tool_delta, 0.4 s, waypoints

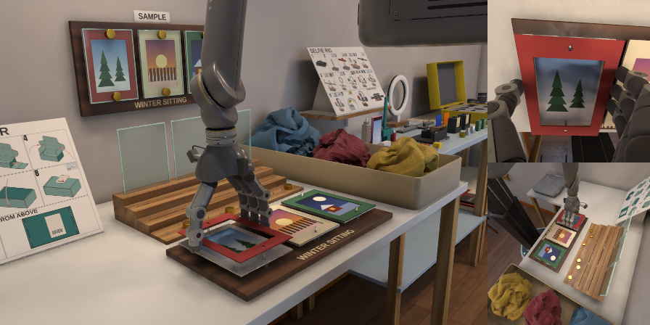R -43 335 775, 2 100 2, 73 -3 69, 136, tips 0 -82 176, 30 78 178, 0 77 178, -30 77 178. Camera 401, -1 25 97, 100 3 0

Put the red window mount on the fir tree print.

R501500514498500500485t500509502i500496501m500496501r500496501
